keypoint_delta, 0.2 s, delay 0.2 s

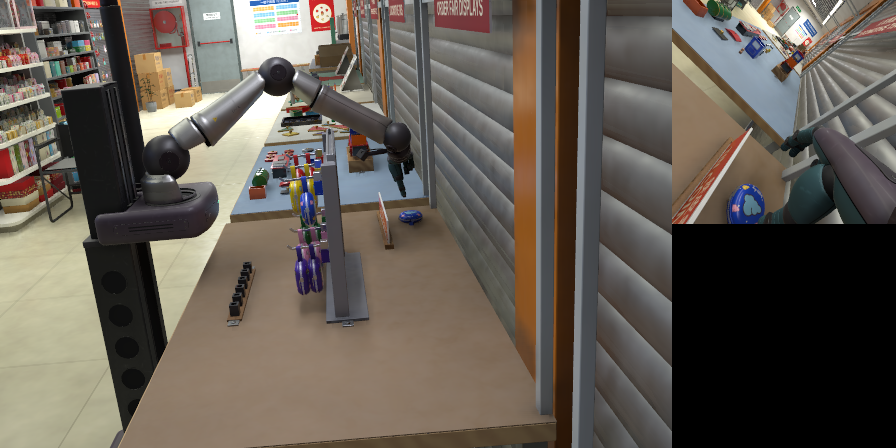R 147 500 1923, 17 95 25, -5 -24 97, 84, tips 15 -3 124, 24 96 126, 6 96 126, -10 41 66, -22 39 59. Base. Camera 617, -3 30 95, 100 9 0

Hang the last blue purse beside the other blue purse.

R515539514552478482474527459t500500500m500500500r500500499l500500499 B500500500
